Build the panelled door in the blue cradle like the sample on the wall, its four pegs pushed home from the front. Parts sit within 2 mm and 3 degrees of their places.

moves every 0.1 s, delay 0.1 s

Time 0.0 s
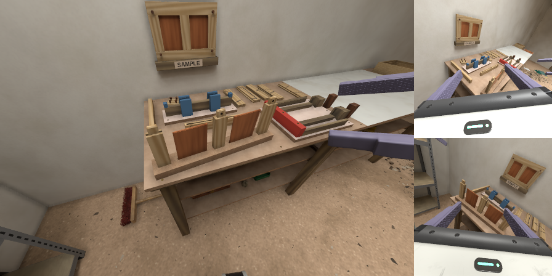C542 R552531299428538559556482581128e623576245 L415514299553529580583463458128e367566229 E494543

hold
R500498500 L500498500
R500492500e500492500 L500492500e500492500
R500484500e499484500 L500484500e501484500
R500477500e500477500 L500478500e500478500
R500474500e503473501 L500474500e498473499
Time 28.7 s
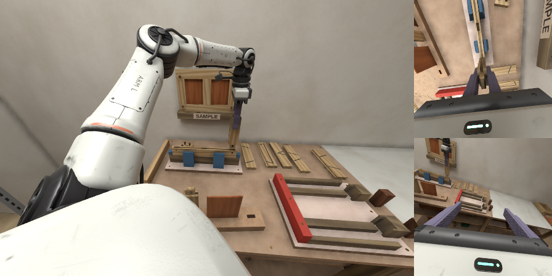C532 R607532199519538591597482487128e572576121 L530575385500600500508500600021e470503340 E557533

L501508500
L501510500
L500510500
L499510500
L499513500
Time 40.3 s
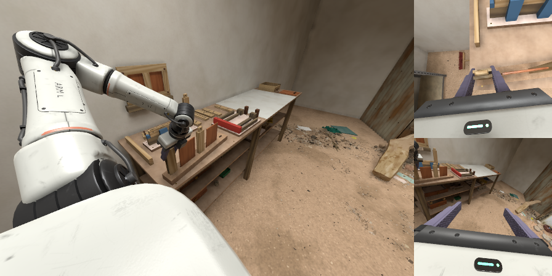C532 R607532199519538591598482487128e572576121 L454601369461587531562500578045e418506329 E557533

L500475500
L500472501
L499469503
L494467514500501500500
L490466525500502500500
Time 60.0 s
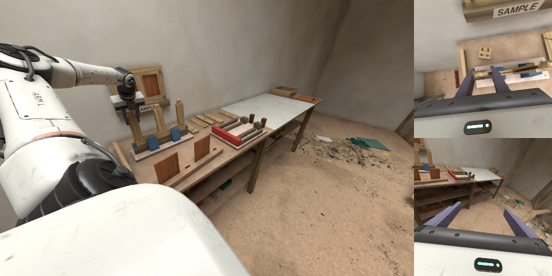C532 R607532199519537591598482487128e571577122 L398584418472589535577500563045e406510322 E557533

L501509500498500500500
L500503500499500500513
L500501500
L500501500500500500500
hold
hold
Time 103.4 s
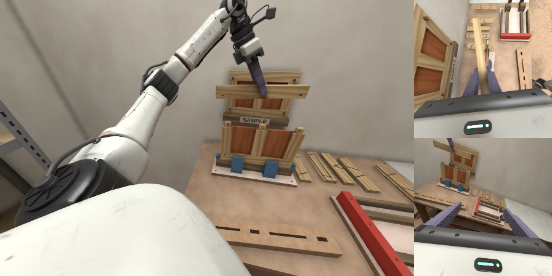C532 R607532199519538591597482487128e572576121 L551536376550586498496500400022e466524349 E557533

L513537496501510500500
L505544499500504500500
L500538500
L499527500
L500513499
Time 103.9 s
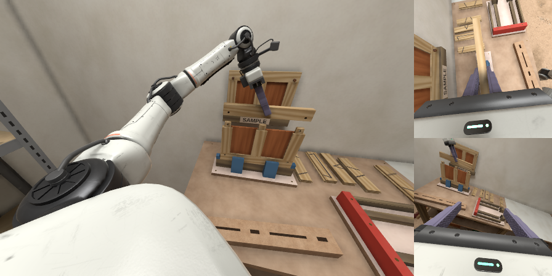C532 R607532199519538591598482487128e572576121 L558555374549587490480500402022e466533351 E557533

hold
L500499500
hold
L500500500
L500503500
L500506500
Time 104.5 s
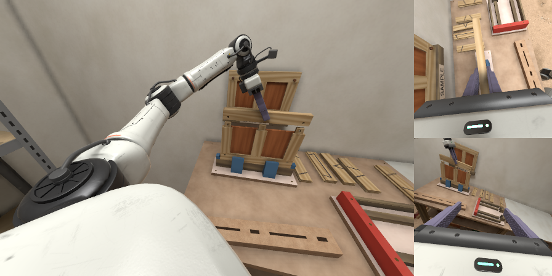C532 R607532199519538591597482487128e572576121 L558558374549587490480500402022e465535351 E557533

L500508500
L500508500
L500507500
L500506500
L500505500
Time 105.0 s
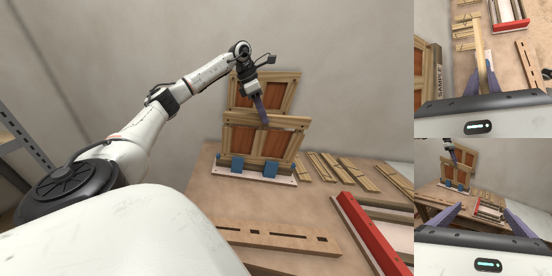C532 R607532199519538591598482487128e572576121 L558562374549587490480500402022e464537351 E557533

hold
hold
hold
L499506500500500501500
L499510500500500502500
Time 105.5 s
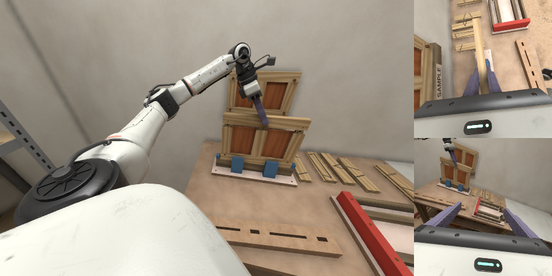C532 R607532199519538591598482487128e572576121 L558563374550586490480500402022e463537351 E557533

L500515501
L499518502
L499520502
L500521501500500504500
L500521501
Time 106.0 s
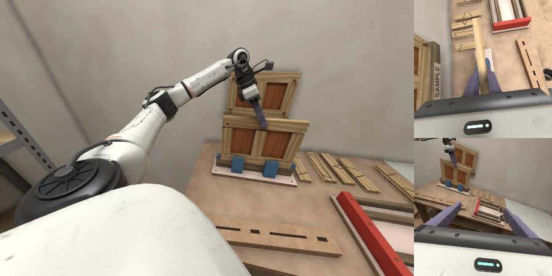C532 R607532199519537591597482487128e572576121 L558567375550586490480500402022e462539352 E557533

L500521502499500504500
L500522502499500504500
hold
hold
L502519501
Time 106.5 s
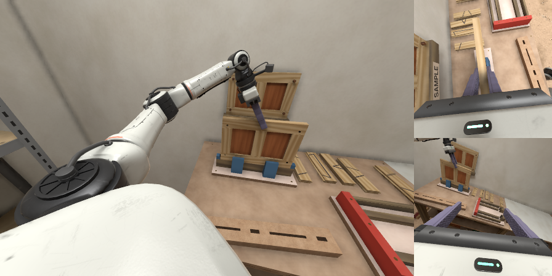C532 R607532199519537591597482487128e572577122 L558568375549587490480500402022e463539352 E557533

L504517500499500503500
L506515499500500502500e502500500
L508513498500500501500
hold
hold
L505514499
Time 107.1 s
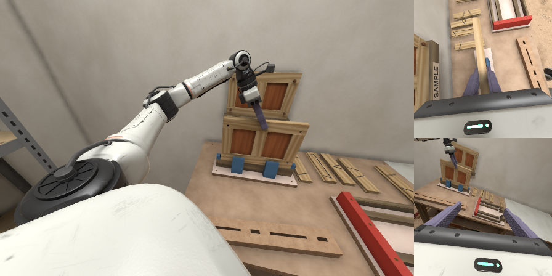C532 R607532199519537591597482487128e572577121 L559568375549587490480500402022e463538352 E557533

L503517500499500502500
L502519501499500503500
L501521502
L501521502499500504500
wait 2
L501516501499500503500
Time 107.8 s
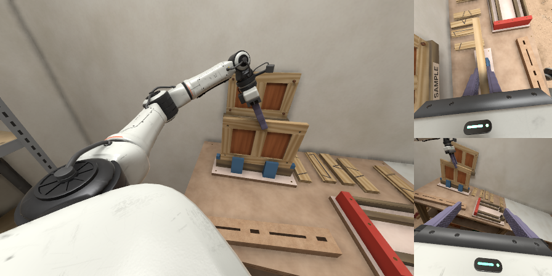C532 R607532199519537591597482487128e572577122 L558568375549587490480500402022e463539352 E557533

L500511501500500502500
L500506500500500501500
L500502500500500500520
hold
hold
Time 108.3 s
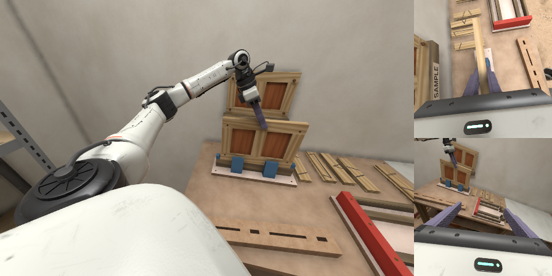C532 R607532199519538591597482487128e572576121 L558568374549587491480500402022e462538352 E557533

hold
hold
hold
L499498500
L495490501
L489480502
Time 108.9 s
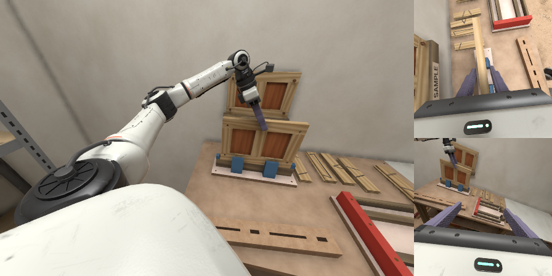C532 R607532199519538591597482487128e572576121 L557568374549587490480500402042e461538351 E557533

L485473503
L484469503
L489462502
L495457500499499500481
L494457498497496499500
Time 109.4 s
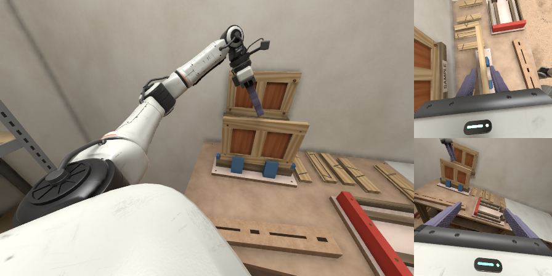C532 R607532199519538591597482487128e572576121 L551553376549586490480500402042e461533351 E557533

L488463496494492498500
L482476494491488497500
L480489494489486496500
L480495493488486496500
L480495493488486496500
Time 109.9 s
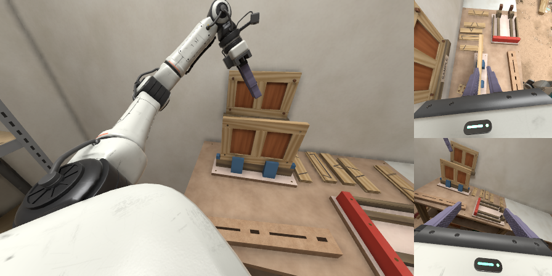C532 R607532199519538591598482487128e572576121 L544536373555583489497488401023e458529351 E557533

L480494493489485495500
L479494493489486496500
L479494494489486496500
L480495494488486496500
L480495493488486496500
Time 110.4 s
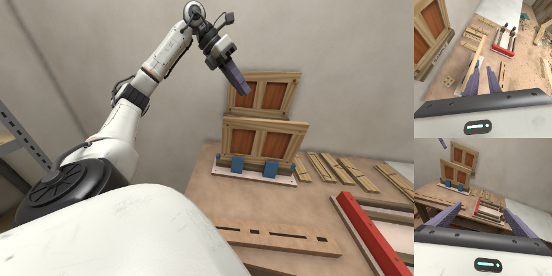C532 R607532199519538591598482487128e572576121 L531533369566574489524465410023e442533349 E557533

L479494494489486496500
L479494494489486496500
L479494494489486496500
L480494494489486496500
L480494494488486496500
